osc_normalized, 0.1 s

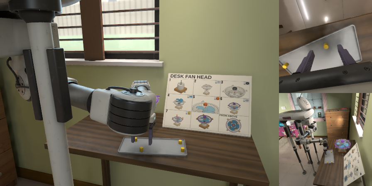R 487 -260 813, 0 0 -100, 1 100 0, 65. Base. Camera -284 -505 1234, 92 30 -26, 30 -95 -2

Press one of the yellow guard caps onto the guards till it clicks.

[0.001, 0.003, -0.048, 0.000, 0.000, 0.000, 0.34, 0.000, 0.000, 0.000]
